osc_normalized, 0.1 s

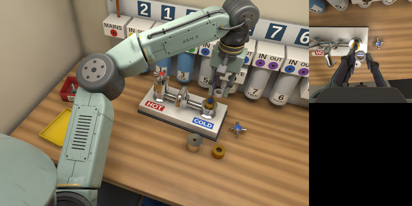R 749 -197 169, 0 0 -100, -11 -99 0, 29. Camera 154 -195 689, 65 23 -72, 34 -94 1

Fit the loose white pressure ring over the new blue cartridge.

[0.018, 0.026, 0.001, 0.000, 0.000, 0.000, 1.00]
